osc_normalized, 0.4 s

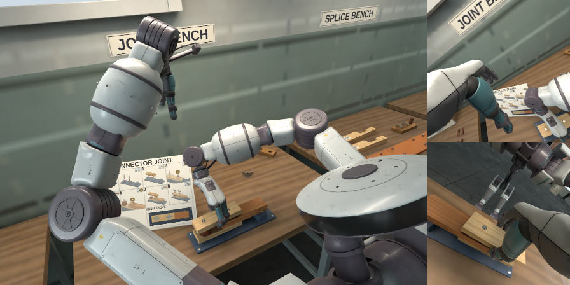R 630 72 955, 0 0 -100, -100 -1 0, 52, tips 22 21 153, 33 94 154, 9 94 154. L 718 182 1407, 0 0 -100, -100 0 0, 119, tips 21 14 152, 30 -130 154, 6 -130 154. Base. Camera -76 387 1702, 80 -37 -48, -45 -89 -7

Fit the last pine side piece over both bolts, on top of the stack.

[0.002, 0.004, 0.104, 0.000, 0.008, 0.001, 0.37, 0.000, 0.000, 0.000, 0.000, 0.000, 0.000, 0.000, 0.000, 0.000, 0.000, 0.000, 0.000, 0.000, 0.000, 0.000, -1.00, 0.000, 0.000, 0.000, 0.000, 0.000, 0.000, 0.000, 0.000, 0.000, 0.000, 0.000, 0.000]
